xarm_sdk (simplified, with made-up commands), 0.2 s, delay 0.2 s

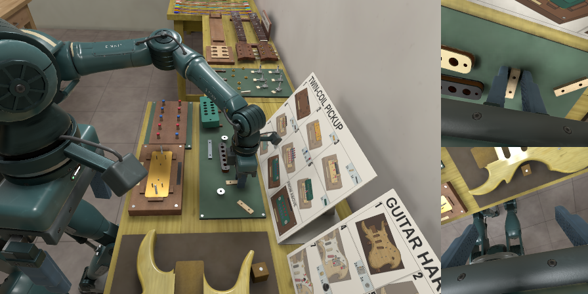R 364 -220 1163, 0 0 -100, 0 -100 0, 110. L 572 133 871, 0 0 -100, 19 -98 0, 20. Base. Camera 525 -386 1471, -2 73 -68, 100 7 5
right.set_servo_cartesian([364.4, -219.9, 1163.0, -180.0, 0.0, 0.0])
right.set_gripper_position(850)
left.set_servo_cartesian([571.7, 133.0, 871.1, -179.9, -0.2, 10.8])
left.set_gripper_position(155)
base.move(0.0, 0.0, 0.0)

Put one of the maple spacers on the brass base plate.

left.set_servo_cartesian([571.7, 133.2, 871.0, -179.7, -0.3, 10.8])
left.set_gripper_position(70)
base.move(-0.1, 0.1, 0.0)
